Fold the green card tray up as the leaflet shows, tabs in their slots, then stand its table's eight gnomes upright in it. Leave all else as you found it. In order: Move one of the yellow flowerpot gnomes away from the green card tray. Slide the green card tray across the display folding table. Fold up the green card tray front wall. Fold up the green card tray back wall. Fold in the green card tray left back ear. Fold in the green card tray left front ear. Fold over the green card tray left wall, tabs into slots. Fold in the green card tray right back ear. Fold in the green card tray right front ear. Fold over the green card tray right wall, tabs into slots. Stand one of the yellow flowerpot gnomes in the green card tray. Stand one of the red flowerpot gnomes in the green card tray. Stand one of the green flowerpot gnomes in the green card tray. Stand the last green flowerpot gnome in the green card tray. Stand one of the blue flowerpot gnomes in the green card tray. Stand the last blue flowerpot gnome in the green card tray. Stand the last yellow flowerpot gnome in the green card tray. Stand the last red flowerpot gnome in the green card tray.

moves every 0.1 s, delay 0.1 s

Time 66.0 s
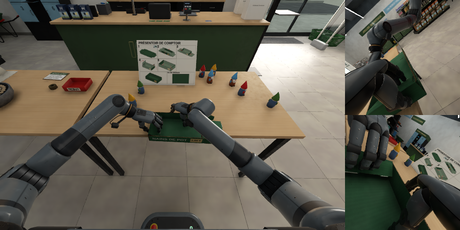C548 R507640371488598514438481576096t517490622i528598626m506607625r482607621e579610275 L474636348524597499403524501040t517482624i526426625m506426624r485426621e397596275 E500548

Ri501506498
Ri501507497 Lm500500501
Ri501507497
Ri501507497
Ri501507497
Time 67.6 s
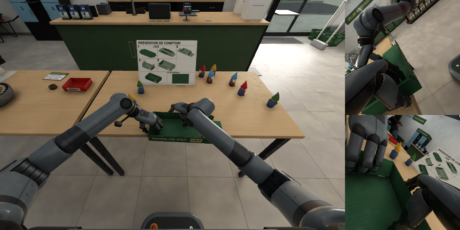C548 R507641371488598514437482576096t517491622i529608623m506607625r482607621e579610275 L472640348506600499400506502039t517481624i526425624m506425624r485426621e397594278 E500548

Ri500499501 L499503502t500498500i500499500m500501500r500502500
L499504502t500494500m500500501r500505500
L499506502m500499500r500501500
L499506502500500501500t500495500
L499506502500500503500t500495500i500499501r500499500
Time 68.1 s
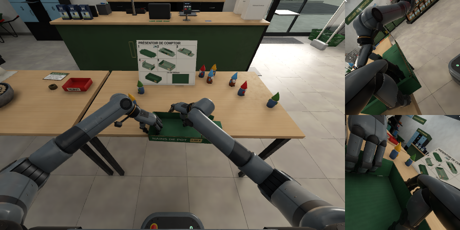C548 R507641371489598514437482576096t517491622i529606623m506607625r482607621e579610275 L472640348506600500400506502036t517476624i526424624m506424625r485427621e397594278 E500548

L499505502499500504500t500496500
Rt501502501 L498503502499500504500t500496500
L497503502500500503500t500496500
L498502503500499503500t500496500
L499502503t500496500
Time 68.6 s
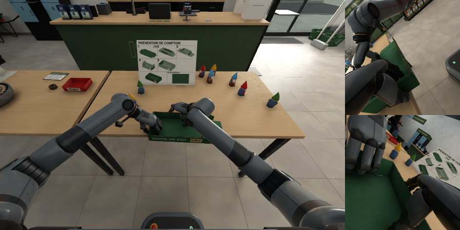C548 R507641371489598514437482576096t517491622i529606623m506607625r482607621e579610275 L471642348501600500400501502031t517470624i526423625m506423624r485425621e398593279 E500548

Lt500496500
Rt502502500 Lt500496500
Lt500496500
Lt500496499
Lt501493497i499507499m500502500r500502499
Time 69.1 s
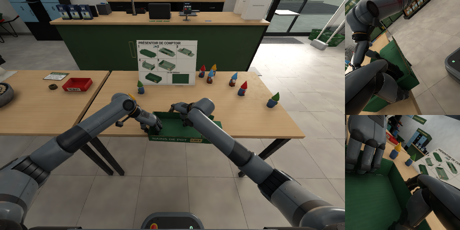C548 R507641371489598514437482576096t517491622i529606623m506607625r482607621e579610275 L471642348499600500400499502025t517465624i526423625m506423624r485425621e398593279 E500548

L500502502t502482493i499513498m500506499r500504499
Lt503473488i499518496m500509498r500505499
hold
R502514499 Lt504474488m500508498
Lr500504499
Ri500499500
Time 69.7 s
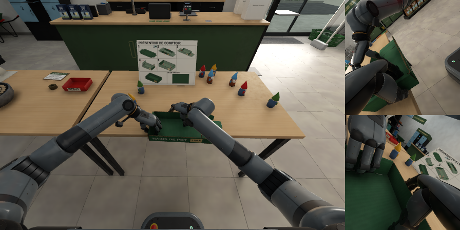C548 R508641371489598513437482576096t518491622i529607623m506607625r482607621e580610275 L471642348499600500400499501019t516462623i526427625m506426624r485427621e398593279 E500548

hold
hold
Ri500498500
Ri500497501
Ri500495501
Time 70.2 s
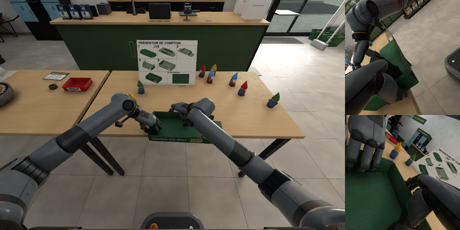C548 R508641371489598514437482576096t518491622i529605623m506607625r482607621e580610275 L470642348499600500400499501015t517460622i526430624m506429623r485429620e398593279 E500548

Ri499495502
Ri499493502
Rt501502501i499493502
Ri499492502
Ri499492502
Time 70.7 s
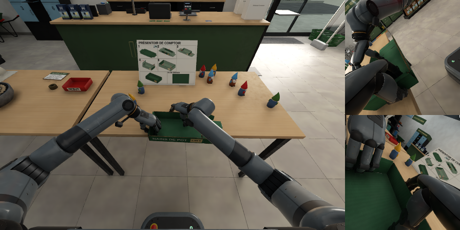C548 R508641371488598514437482576096t517490622i529601624m506607625r482607621e580610275 L470642348499600500400499501014t517460622i526431624m506429623r485429620e398593279 E500548

Ri499492502
Lt504478490r500503500
Ri499493502
hold
hold
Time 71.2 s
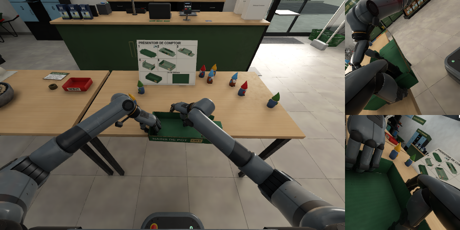C548 R508641371488598514437482576095t517490622i528597626m506607625r482607621e580610275 L470642348499600500400499501013t517460622i526431624m506430623r485430620e398593279 E500548

Lr500503500
Ri500497500
Ri500498500
hold
Ri500498501 L503498502m500503499r500503500
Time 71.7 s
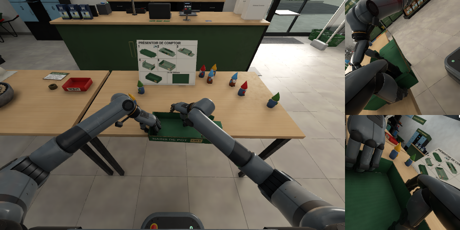C548 R508641371488598514437482576094t517491622i528595626m506607625r482607621e580610275 L470642348499600500400499501012t517460622i525432624m506430623r485430620e398593279 E500548

L503497502i500509497
Ri500498501 L504496502t503477490i499511497m500504499
Ri500500499 L504495502r500504499
Ri500500499 L504494502500500500500m500504499
Ri500502499 L504494502t503476489m500505499
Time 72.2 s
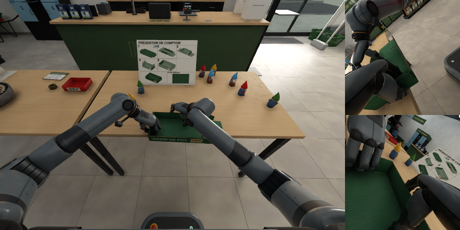C548 R508640371488598514437482576095t517490622i528596626m506607625r482607621e580610275 L470642348498600499400498501010t517458622i525433624m506431623r485431620e398593278 E500548

Ri500501500 L504494502i499511497
hold
Ri500498501 Lm500504499r500503500
hold
Ri500499500 Lt503478490m500504499r500503500
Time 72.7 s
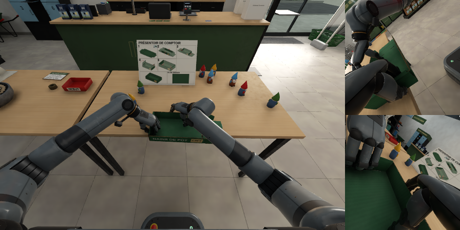C548 R508640371489598514437482576096t517490622i528599626m506607625r482607621e580610275 L470641348498600499400498501005t517456622i525435623m506434623r486433620e397593279 E500548

Ri500500499 Lr500504499
L505498503t503478490i500510498
Ri500499501 L505501503i500510497r500504499
Ri500498501 L504503503t503477489m500504499r500504499
R501514499i500496501 L504505502
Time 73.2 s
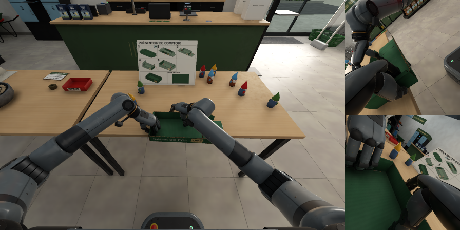C548 R508641371489598514437482576096t517490622i529601625m506607625r482607621e580610275 L470642348498600500400498501004t517456622i525436624m506434623r486434620e398593279 E500548

Ri500497500
Rt503503501i500498500
Ri500499500
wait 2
Lt502487495i500505499m500502500r500502500
Ri500498501 L503503503t500499500i500501500m500501500r500501500
Rt504503501 L502503503t500501500i500499500m500499500r500499500
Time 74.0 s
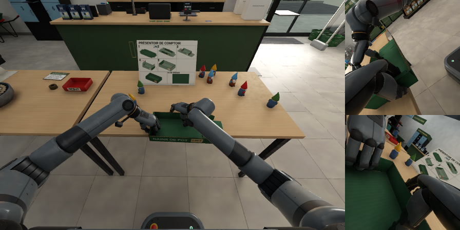C548 R508641371489598514437482576096t516490622i528598625m506607625r482607621e580610275 L470642348499600500400499501004t517456622i525436623m506434623r486434621e398593279 E500548

L501503503t500501500i500498500m500498500r500498500
Ri500497501 L500501502t500501499i500497500m500497500r500497500
Ri500496501 L498499501t500501499i500497500m500497500r500497500
Ri500497500 L498497501t500502499i500497500
R500514498t503503501i500498500 L499495502i500499500m500500499r500500499
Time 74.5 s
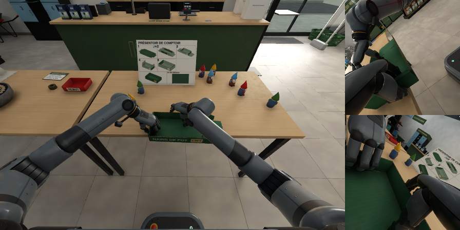C548 R507641371489598514437482576096t518490622i528598626m506607625r482607621e580610275 L469642348499600500400499501011t517459622i525433624m506432623r485431621e397593278 E500548

Ri500498500 L501484504500500498500t500503500m500501500r500502500
Ri500498501 L501473506500500496500t500507501
Rt503502500 L499469509499500496500t500510501m500501501
L497473513499500496500t500509501i500501501m500502501
Ri500499500 L494484519t500507501i500502501
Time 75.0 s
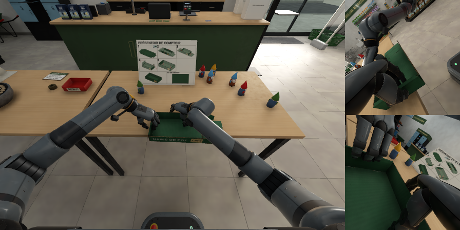C548 R507641371489598514437482576096t517489622i528597626m506607625r482607621e579610275 L469631350503600500400503501018t517466623i526432624m506432623r486432621e396590280 E500548

Ri500500499 L492493523
Rt503502501 L494499516i500501500
R501514499i500499501 L498500507
Lm500499500
R501514498i500497501
